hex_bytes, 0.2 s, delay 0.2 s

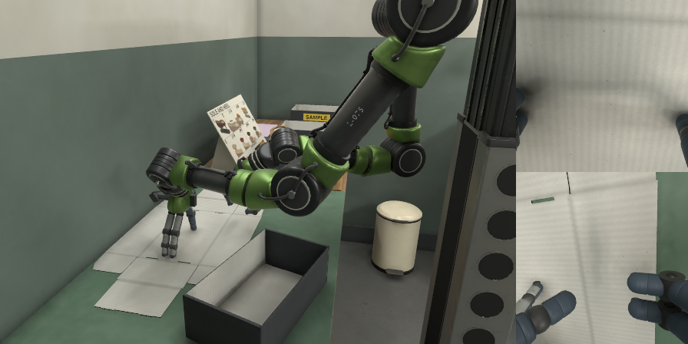R -54 488 1038, -27 96 7, 93 28 -23, 40, tips 0 -29 129, 12 28 130, -12 28 130. L -206 537 958, -4 100 -1, 27 2 96, 126, tips 0 76 145, 12 -74 146, -12 -74 147. Base. Camera 552, 0 34 94, 100 0 0

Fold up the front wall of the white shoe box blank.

80785A8D3800800800AF18008008008008008008008008008028017F87F48057E61068007F47F8800800800800800800800800800
